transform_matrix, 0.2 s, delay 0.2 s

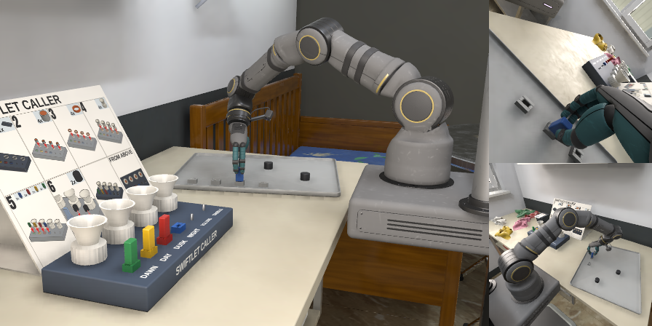R 489 -118 50, 0 0 -100, -19 98 0, 17, tips 12 25 105, 20 53 106, 5 54 105. Base. Camera 68 1139 395, 30 -92 -24, -95 -31 1
matrix: -0.982 -0.191 0.000 0.489 -0.191 0.982 0.002 -0.118 -0.001 0.002 -1.000 0.050; gripper: 0.017; thumb: 0.012 0.025 0.105; index: 0.020 0.053 0.106; middle: 0.005 0.054 0.105
base: 0.000 0.000 0.000

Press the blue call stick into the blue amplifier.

matrix: -0.982 -0.191 0.001 0.489 -0.191 0.982 0.002 -0.118 -0.001 0.002 -1.000 0.047; gripper: 0.000; thumb: 0.012 0.032 0.105; index: 0.020 0.043 0.106; middle: 0.005 0.047 0.105
